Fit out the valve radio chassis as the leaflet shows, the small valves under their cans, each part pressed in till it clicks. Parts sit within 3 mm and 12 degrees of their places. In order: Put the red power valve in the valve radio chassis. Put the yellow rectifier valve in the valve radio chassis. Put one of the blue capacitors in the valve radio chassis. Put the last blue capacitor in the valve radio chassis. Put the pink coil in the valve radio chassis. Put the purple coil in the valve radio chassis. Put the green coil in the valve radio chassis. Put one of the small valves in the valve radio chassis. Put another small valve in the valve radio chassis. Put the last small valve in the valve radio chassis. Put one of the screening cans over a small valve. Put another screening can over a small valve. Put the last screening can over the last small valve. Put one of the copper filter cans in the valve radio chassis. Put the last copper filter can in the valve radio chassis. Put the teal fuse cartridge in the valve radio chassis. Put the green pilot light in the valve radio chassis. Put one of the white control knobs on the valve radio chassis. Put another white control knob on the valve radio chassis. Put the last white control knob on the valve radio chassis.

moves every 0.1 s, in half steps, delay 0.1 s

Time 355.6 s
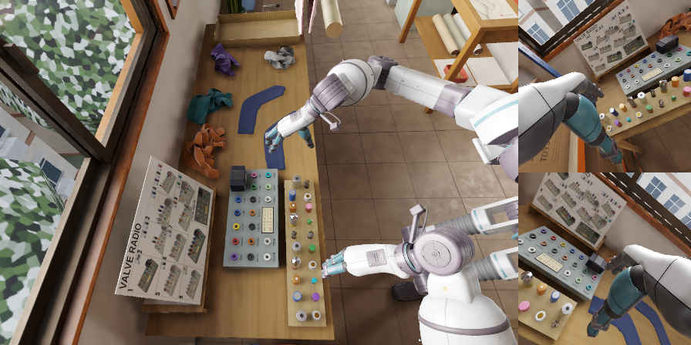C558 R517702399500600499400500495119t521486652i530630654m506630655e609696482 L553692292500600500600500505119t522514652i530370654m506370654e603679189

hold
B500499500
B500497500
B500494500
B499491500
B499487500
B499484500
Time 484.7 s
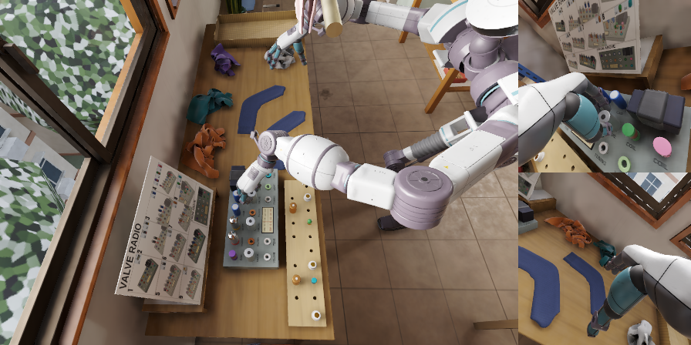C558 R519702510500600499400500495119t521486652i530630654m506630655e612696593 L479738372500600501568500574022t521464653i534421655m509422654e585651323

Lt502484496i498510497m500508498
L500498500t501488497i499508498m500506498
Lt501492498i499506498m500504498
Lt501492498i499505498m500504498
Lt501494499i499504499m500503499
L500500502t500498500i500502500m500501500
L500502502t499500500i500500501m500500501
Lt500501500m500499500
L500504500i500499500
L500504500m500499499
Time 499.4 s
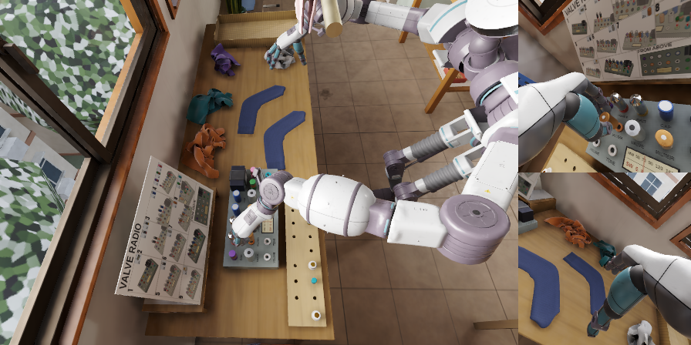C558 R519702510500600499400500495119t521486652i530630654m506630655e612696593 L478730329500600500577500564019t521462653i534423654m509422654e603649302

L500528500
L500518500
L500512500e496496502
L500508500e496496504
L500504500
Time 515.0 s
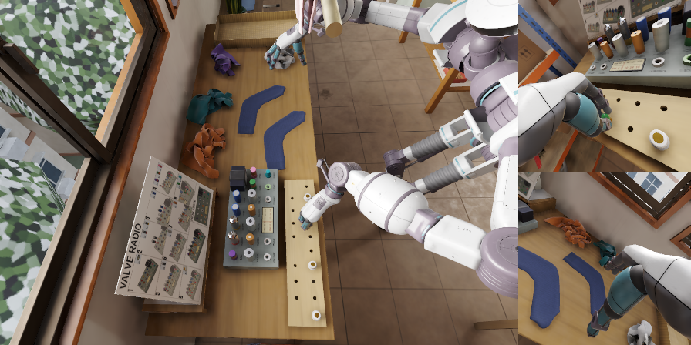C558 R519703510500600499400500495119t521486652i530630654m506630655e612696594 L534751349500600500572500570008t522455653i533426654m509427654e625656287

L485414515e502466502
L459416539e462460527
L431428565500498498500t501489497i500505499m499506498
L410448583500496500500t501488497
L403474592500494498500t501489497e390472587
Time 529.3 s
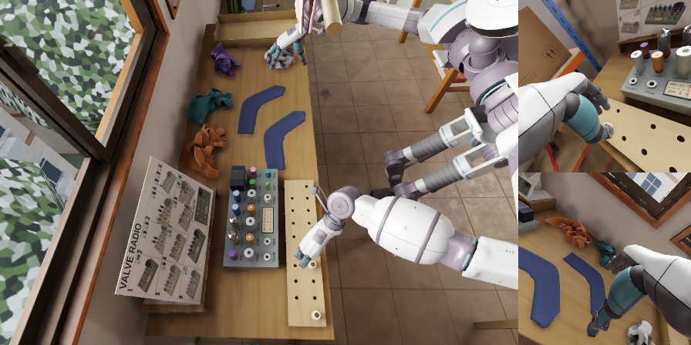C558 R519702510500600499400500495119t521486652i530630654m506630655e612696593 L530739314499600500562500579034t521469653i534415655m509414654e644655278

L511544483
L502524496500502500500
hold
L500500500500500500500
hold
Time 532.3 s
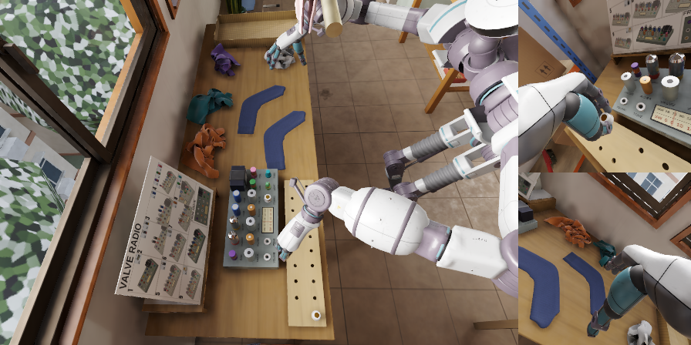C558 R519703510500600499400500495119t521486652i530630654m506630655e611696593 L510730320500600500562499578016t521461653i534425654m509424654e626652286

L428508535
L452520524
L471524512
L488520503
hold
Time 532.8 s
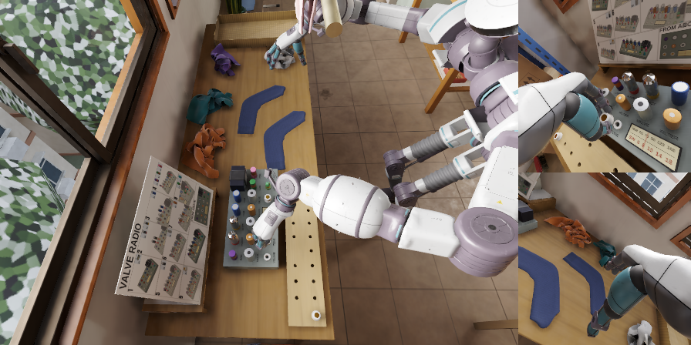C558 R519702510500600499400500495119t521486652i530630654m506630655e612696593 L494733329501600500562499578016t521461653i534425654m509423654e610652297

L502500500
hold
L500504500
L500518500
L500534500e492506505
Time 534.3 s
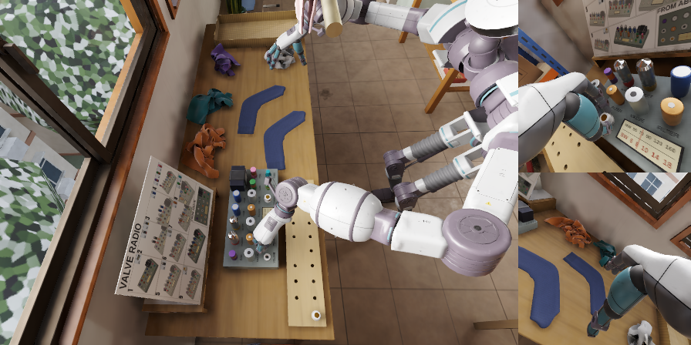C558 R519702510500600499400500495119t521486652i530630654m506630655e612696593 L493745329500600500562500578016t521461653i534425654m509424654e608656298

L500502500t501486496i499507498m500507497
L500510500t502476492i498512496m499511495
L500518500t503469489i497515495m499514494
L500524500t504469488m499514494
L500530500
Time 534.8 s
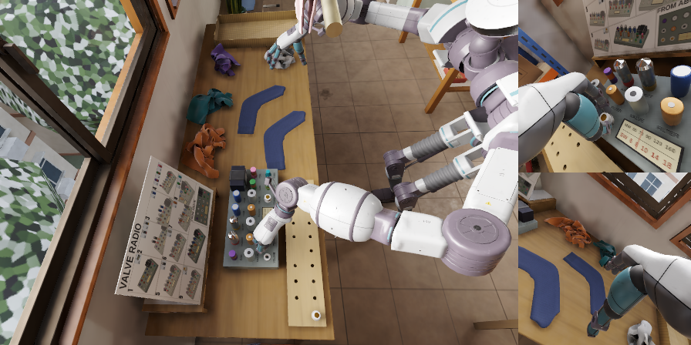C558 R519702510500600499400500495119t521486652i530630654m506630655e612696593 L493746329499600500562500578014t521460652i534426654m509424654e608657298

L500532500
L500530500500502498500i497515494
L500522498
L500512498t504472490i498514495m499513495e500498500
L500504498t503475491i498513495m499512495e500494500
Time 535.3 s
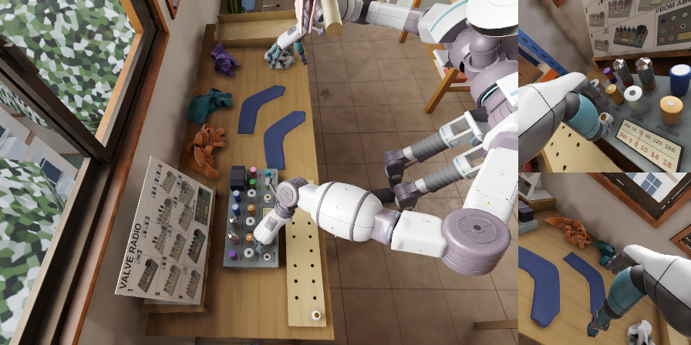C558 R520702511500600499400500495119t521486652i530630654m506630655e612696593 L493746329499600499563501578014t521460652i534426654m509424653e608658298

L500498500t503477492i498512496m500511496e502490500
L500496500t503479493i498510496m500510496e500498500
Lt502480494i498510497m500509497e500500500
Lt502481494i498509497
Lt502482495m500508497
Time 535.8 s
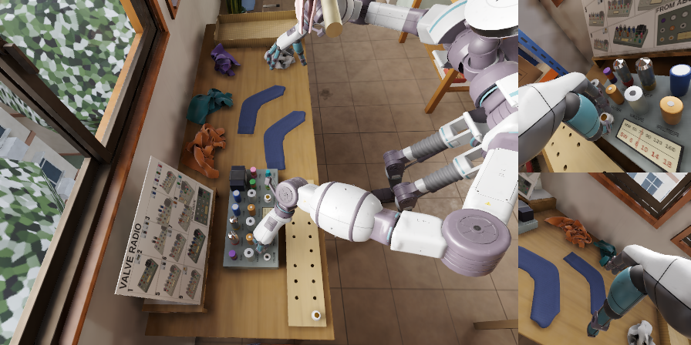C558 R519702510500600499400500495119t521486652i530630654m506630655e611697593 L493746329500600500563500578015t521460653i534425654m509424654e608657298

Lt501487497i498507498m500506498
L500500500t500495499i500502499m500502499
L500502500t500500499i501500500m499500500
Li500499500m500499500
Lt500500499i500499500m500499500
Lt500501500i500499500m500499500
L502498498t500502500i500497500m500497500
L504480494t500506501i500492500m500493500
L509460487i499493500
L524450466m500497500e536478475
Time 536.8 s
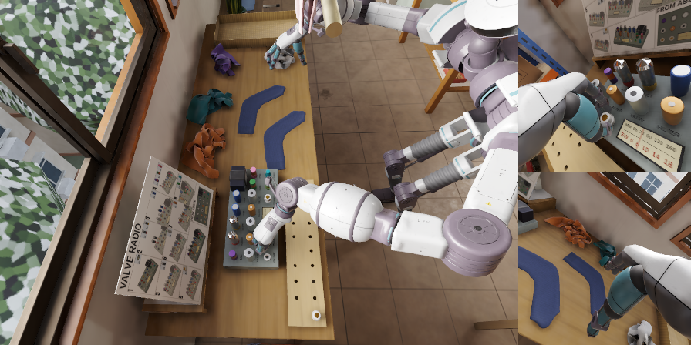C558 R519702510500600499400500495119t521486652i530630654m506630655e612696593 L493744328500600500563500578024t521464653i534421655m509419654e609656297

L540454443t501501500
L554468416t501501500i500498500m500499500
L567488399
Re500500502 L570496390i500499500e598508446
L572500390t500501500e601508452
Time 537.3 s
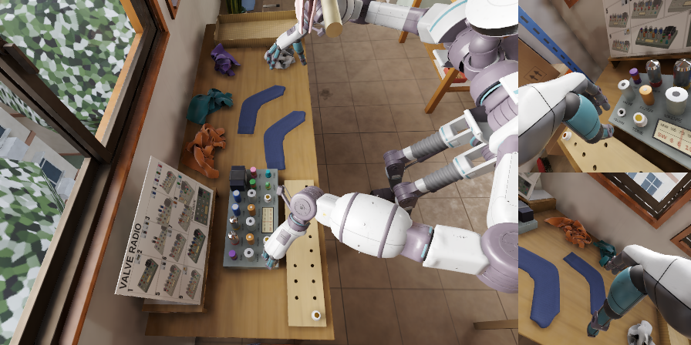C558 R519702510500600499400500495119t521486652i530630654m506630655e612696593 L504735311500600499563501578033t522468653i534415655m509415654e625655287

L574502390500498500500e599516458
L574506390e597522463
L572514390e594524469
L566520397
L556536416
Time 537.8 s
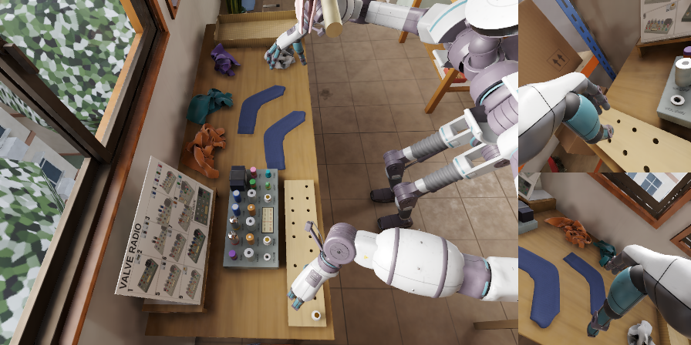C558 R519702510500600499400500495119t521486652i530630654m506630655e612696594 L524736283499600500562501578034t522469653i534415655m509415654e651659276

L541546437
L523548464
L509540483
L502526496
hold
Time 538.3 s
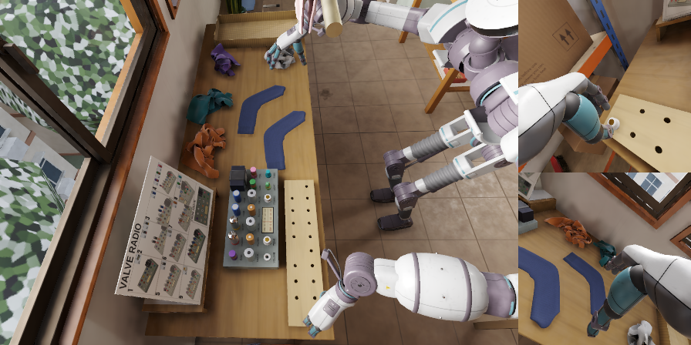C558 R519702510500600499400500495119t521486652i530630654m506630655e612696593 L533746268500600500562500578034t522469653i534415655m509414654e662663274

hold
hold
L500516500
L500532500t500498500i500502500m500502500
L500540500t500495500i500505500m500505500
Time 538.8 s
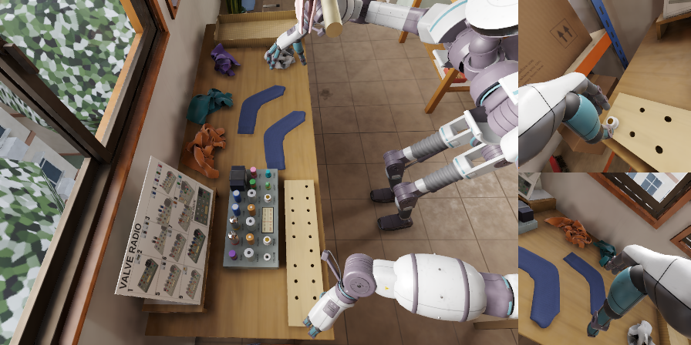C558 R519702510500600499400500495119t521486652i530630654m506630655e612696593 L533748268499600500562501578034t522469653i534415655m509414654e661664274

L498534500t500491500i500509500m500508500
L500520500t500489500i500511500m500510500
Lt500498500i500502500m500501500
L500500500t500497499i499502499m500501499
Lt501492497i499503498m500503498
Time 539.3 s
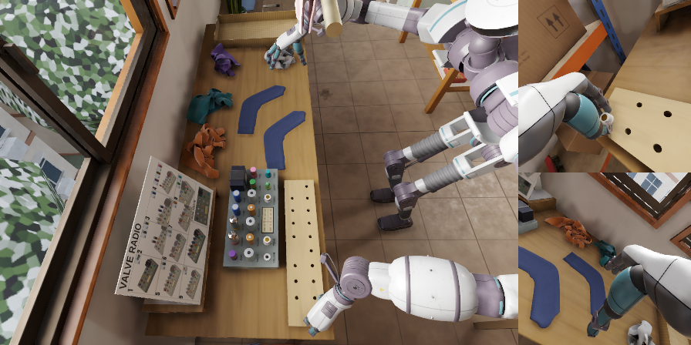C558 R519702510500600499400500495119t521486652i530630654m506630655e612696593 L533755268500600500562501578018t522462654i534423655m509423655e659665274

Lt501489497i499505498m500505498
hold
Li499506498m500505498
Li499506499
L502496500
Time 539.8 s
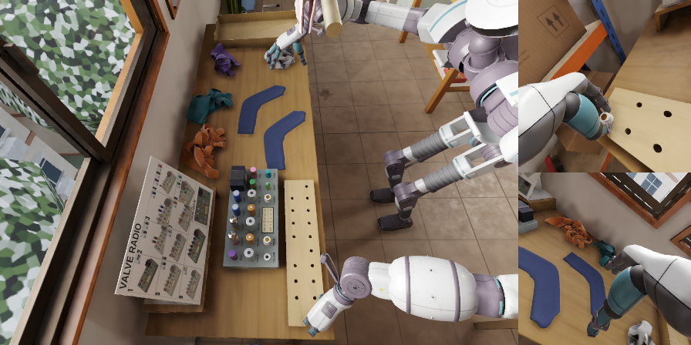C558 R519702510500600499400500495119t521486652i530630654m506630655e612696593 L533755268500600500562501578017t522460653i534423654m509423654e659665274

L500480500
L500460502e506490498
L498438504e508484497
L491422511500500498500
L470418534
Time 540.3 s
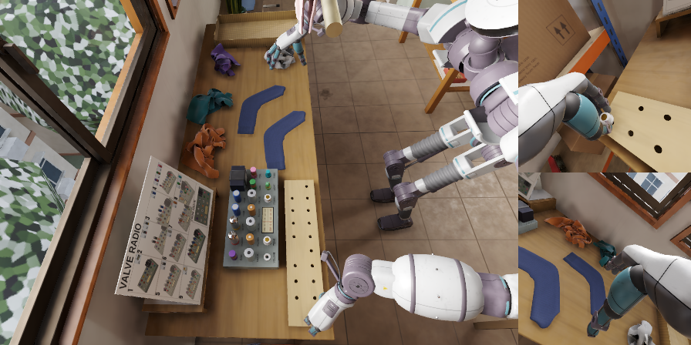C558 R519702510500600499400500495119t521486652i530630654m506630655e612696593 L533748268499600500562501578016t522460653i533424655m509423654e661663274

L449426562500498498500
L428448582500496500500
L419468592e404470529
L417482597500496498500e394468536
L417484597e393474542
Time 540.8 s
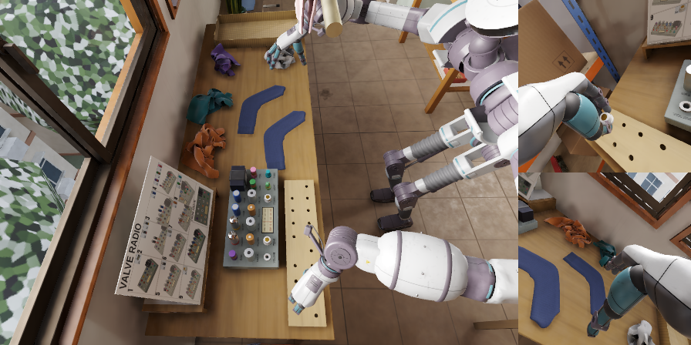C558 R519702510500600499400500495119t521486652i530630654m506630655e612696593 L519732284500600500561500579016t522460653i533424655m509423654e647657277

L419492594500496500500e395476548
L423496590500496500500
L432502579
L445510566500498500500
L465522543
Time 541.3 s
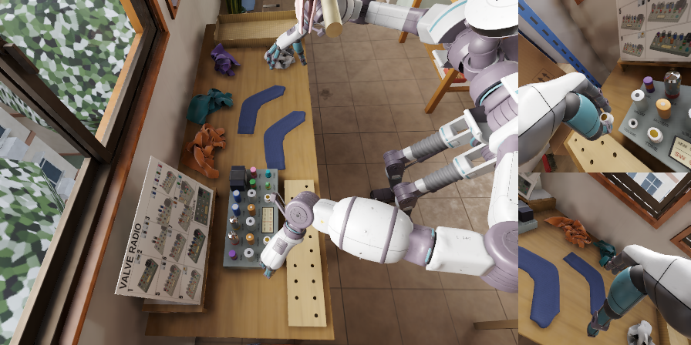C558 R519702510500600499400500495119t521486652i530630654m506630655e612696593 L498730308500600500558500581016t522460653i533424655m509423654e621652290

L480524524
L493518509
hold
hold
L500500500
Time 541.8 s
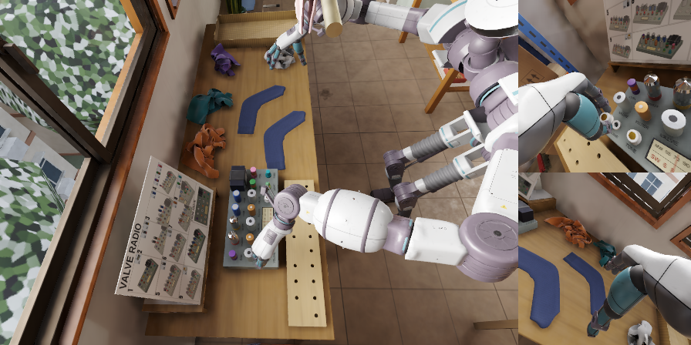C558 R519702510500600499400500495119t521486652i530630654m506630655e612696593 L493734314501600500557500582016t522460653i533424655m509423654e613653294

L500504500
L500518500500500502500e500498500
L498534500498500504500
L498540502498500504500
L500540502
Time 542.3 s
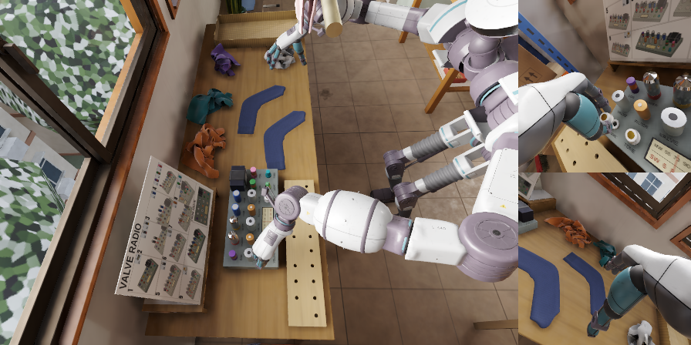C558 R519702510500600499400500495119t521486652i530630654m506630655e612696593 L493737314499600500557501582016t522460653i533424655m509423654e613654294

L500528500500500502500
L500520500
L500512500
L500508500
hold
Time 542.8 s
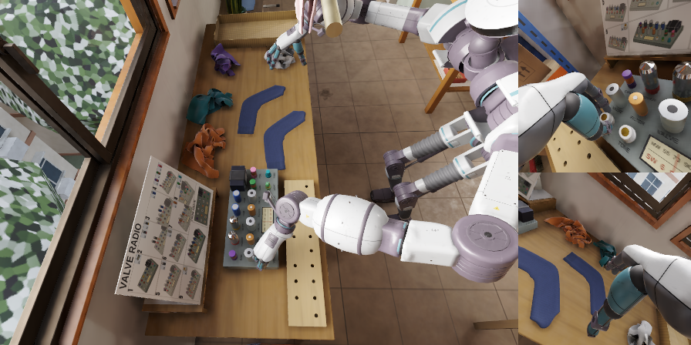C558 R519702510500600499400500495119t521486652i530630654m506630655e612696593 L493745315498600499557502582016t522460653i533424655m509423654e612657294

hold
L500500500
hold
L500502500t501487496i499507497m500506498
L500510500t502477492i498512496m499510496
L500518500t503470489i498515495m499514495
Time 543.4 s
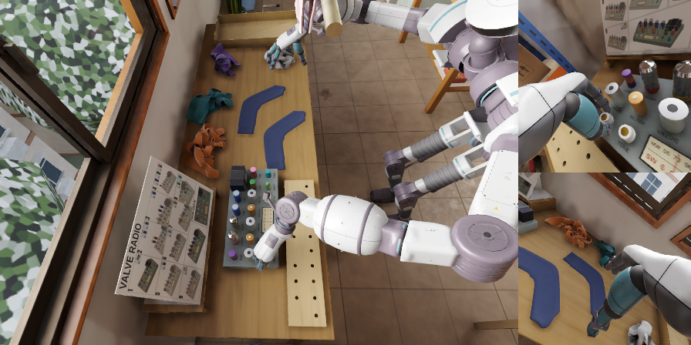C558 R519702510500600499400500495119t521486652i530630654m506630655e612696593 L493745315498600499557502582016t522460653i534424654m509423654e612657294

L500524500
L500530498t503471489i498515495
L500532498m500515494
hold
L500520498e496500502
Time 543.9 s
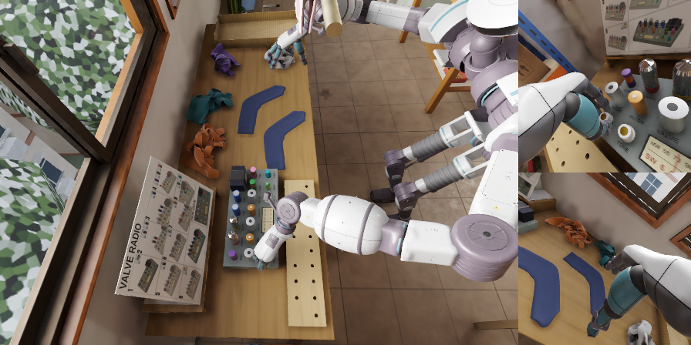C558 R520702511500600499400500495119t521486652i530630654m506630655e612696593 L493746315497600499557503582014t521459652i534425654m509423654e612658295

L500510500e500496500
L498504500t503475491i497512496m499513495e500496500
L498498500t502477492i497511496m499512495e500498500
L500496500t502479493i498510497m499511496e500496500
Lt502480493m500510496
